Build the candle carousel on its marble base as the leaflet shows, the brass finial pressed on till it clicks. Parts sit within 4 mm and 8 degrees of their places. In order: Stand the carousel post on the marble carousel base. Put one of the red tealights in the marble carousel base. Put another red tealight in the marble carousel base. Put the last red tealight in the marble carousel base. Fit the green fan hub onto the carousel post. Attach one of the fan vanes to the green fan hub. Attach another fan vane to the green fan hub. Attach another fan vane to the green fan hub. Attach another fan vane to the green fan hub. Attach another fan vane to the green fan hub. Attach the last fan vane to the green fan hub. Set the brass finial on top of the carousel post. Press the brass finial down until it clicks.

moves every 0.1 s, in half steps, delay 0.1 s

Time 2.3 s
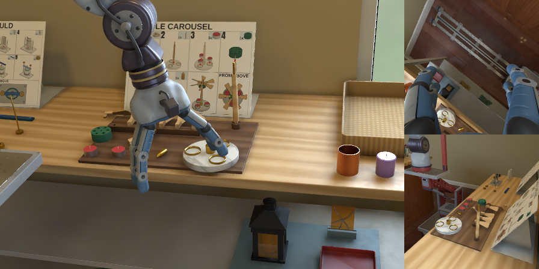C527 R486613452522597492411516456126t518426647i518574647m482574647r482426647e404487464

hold
B505500500
B517500500
B533500500
B547500500
B555500500
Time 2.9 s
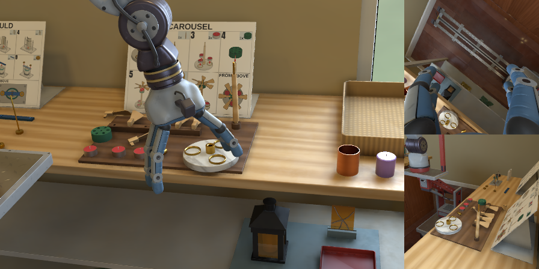C527 R495613450522597492411516456126t518426647i518574647m482574647r482426647e411487463

B558499500
B554499499
B544500499
B530500500
B513500500
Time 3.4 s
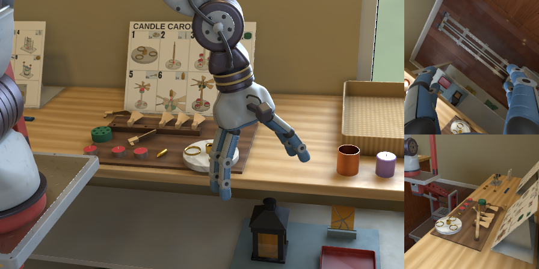C527 R521613443521597492411516457126t518426647i518574647m482574647r482426647e438487456

hold
hold
hold
hold
hold
R499500520500496500500t500501500i500499500m500499500r500501500
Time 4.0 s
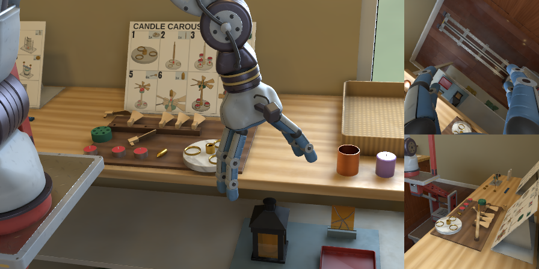C527 R523613443521597492411516457126t518426647i518574647m482574647r482426647e441487455

R496502544497490500500t500505500i500495500m500495500r500505500
R493502576497482500500t500508500i500492500m500492500r500508500
R491504600496474499500t500510500i500491500m500491500r500509500
R489504617496468499500t500510500i500490500m500490500r500510500
R489506624494462498500t500508500i500490500m500490500r500510500
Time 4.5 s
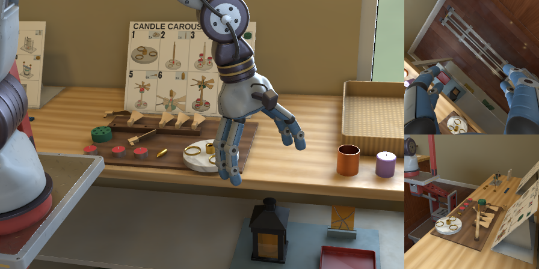C527 R522613457523597492417515446114t518435647i518565647m482565647r482435647e440487460

R489506627494458498500t500506500i500489500m500489500r500511500
R489506627494456498500t500505500i500489500m500489500r500511500
R490506626494452498500t500506500i500489500m500489500r500511500
R489506627494450498500t500507500i500489500m500489500r500511500
R487508626494448495500t500508500i500489500m500489500r500511500
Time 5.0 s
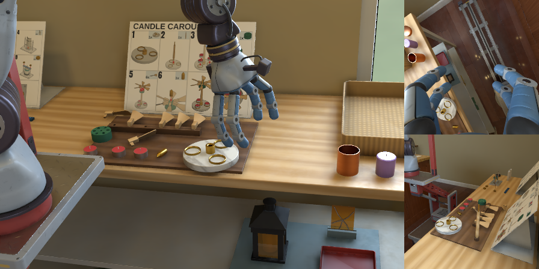C527 R519615490527596495444512418086t518446647i518549647m482549647r482451647e439487471

R487510626495448493500t500508500i500489500m500489500r500511500
R489510624495446493500t500508500i500489500m500489500r500511500
R490510626495444493500t500508500i500489500m500489500r500511500
R489512624497444492500t500508500i500493500m500493500r500507500
R489516624497446492500t500509500i500494500m500494500r500506500
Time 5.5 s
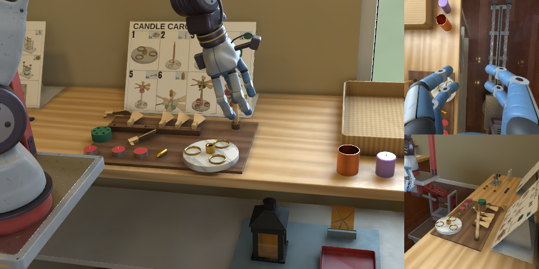C527 R516617526533594505494507400054t518460647i518531647m482531647r482469647e441491486

R488520622499446492500t500510500i500495500m500495500r500505500
R488524622499446492500i500498499m500498499r500502499
R488526622499448492500t500509498i500486496m500486496r500514496
R490530623502450491500t500502500i500499500m500499500r500501500
R490532620502452491500t500502499i500499500m500499500r500501500
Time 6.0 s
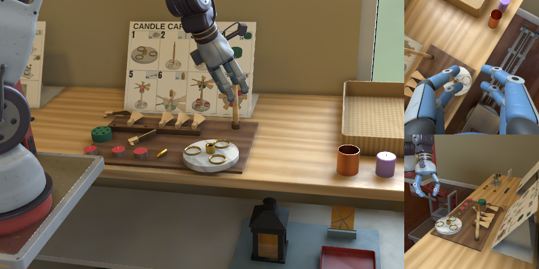C527 R513622556535592517537503407035t518473647i518523646m482523646r482477646e444497499

R492534620502454491500t500501500i500505501m500505501r500495501
R492536620504458493500
R491538616504460493500
R490538610502466494500
R492534601504472495500
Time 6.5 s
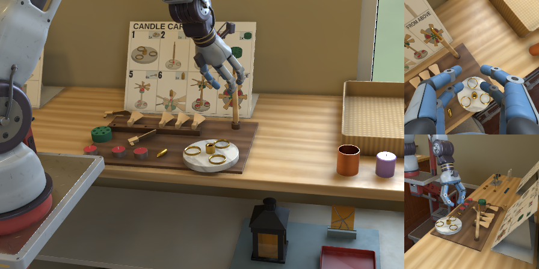C527 R510631588531590532571501429033t518475646i518524646m482524646r482476646e449508515

R496526576504480498500
R497516547503488500500
R499508523501494498500
R499502510
hold
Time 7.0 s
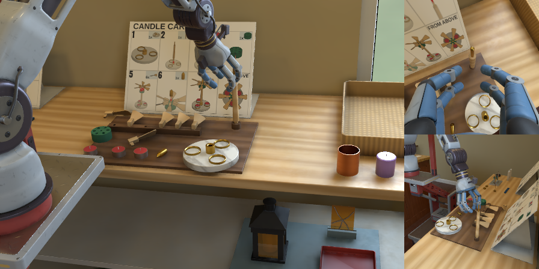C527 R508637605527589538581500442033t518475646i518524646m482524646r482476646e452518525

hold
hold
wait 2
R509502508
R518504518i500499500m500499500r500501500
R526506528t500504500i500496500m500496500r500504500
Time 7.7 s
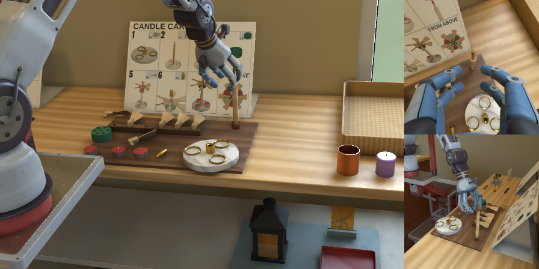C527 R510638607527588538582500442033t518475646i518524646m482524646r482476646e452519526

R528506529
R527506531t500504500
R522506527i500496499m500496499r500504499
R517506523t500500501i500500501m500500501r500500501
R513506519t500501500i500498500m500498500r500502500
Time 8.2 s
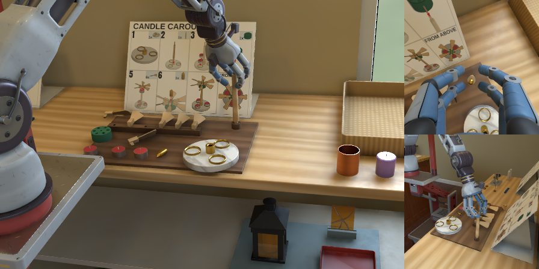C527 R516639614527588538582500442023t518480646i518520646m482520646r482480646e455525529

R508504512t500505498i500493498m500493498r500507498
Rt500501500i500500501m500500501r500500501
Rt500498501i500502501m500502501r500498501
Rt500499501i500501501m500501501r500499501
Rt500504500i500496500m500496500r500504500
Rt500505500i500495500m500495500r500505500
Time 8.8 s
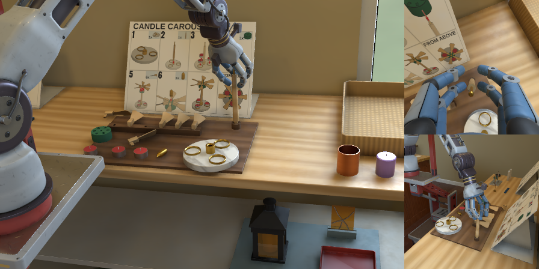C527 R517640616527588538581500442021t518481646i518518647m482518647r482482647e456528531

Rt500505500i500495500m500495500r500505500
Rt500504500i500495500m500495500r500505500
Rt500505500i500495500m500499500r500501500
Rt500504500i500495500
Rt500505500i500495500
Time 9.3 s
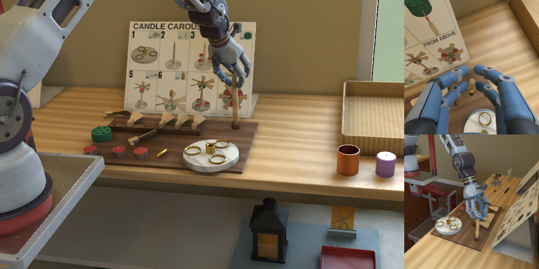C527 R517640616527588538581500442005t518489646i518511647m482514647r482486647e456528531

Rt500505500i500495500
Rt500505500i500496500
Rt500501499i500496498m500494498r500506498
Rt500501498i500495497m500493497r500507497
hold
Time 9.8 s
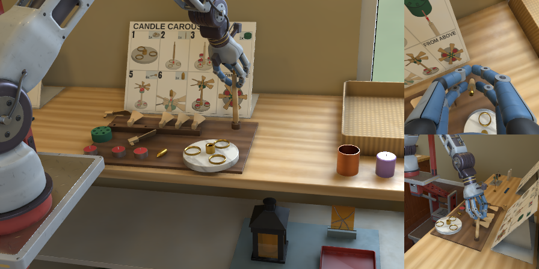C527 R517640616527588538581500442000t518493646i518506646m482513647r482486647e456528531

Rm500494498r500506498
hold
R500496500
R500484500
R500468500
R500454500
R498448496
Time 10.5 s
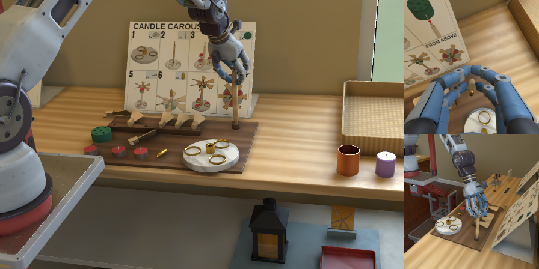C527 R517636616527588538581500442000t518493646i518506646m482513647r482487647e456526530

R492448482500498500500
R481456463500494500500
R469466434500488500500
R459474412500482500500
R453484402500478500500
